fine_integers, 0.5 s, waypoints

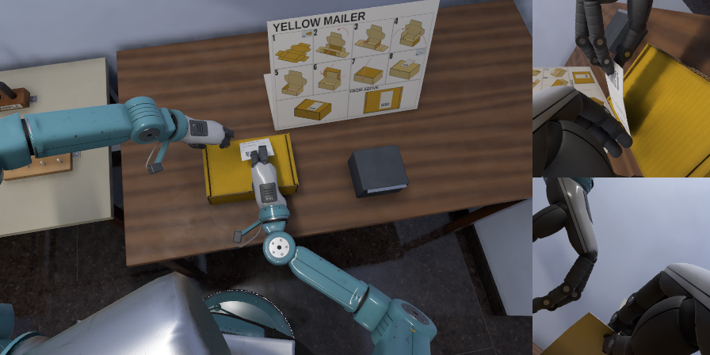R 499 -51 938, 82 19 -55, 53 12 84, 0, tips 15 41 123, 21 52 125, 4 53 124. L 530 63 917, 20 4 -98, -23 97 -1, 32, tips 15 -23 124, 21 -71 126, 5 -70 125. Base. Camera 164 -92 1736, 34 2 -94, 9 -100 1
49930,-5081,93850,14531,18331,9933,0,1516,4144,12346,2104,5162,12531,432,5330,12442,52994,6311,91675,-3441,29156,217,3213,1508,-2335,12447,2084,-7057,12571,457,-7039,12550,0,0,0

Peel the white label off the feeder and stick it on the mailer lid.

48001,-5626,89056,15570,19634,8475,0,1633,5097,11998,2018,4291,12170,445,5056,12339,53658,4176,91342,-3441,29158,225,3149,1509,-2338,12451,2081,-7024,12580,456,-6949,12504,8,-11,1
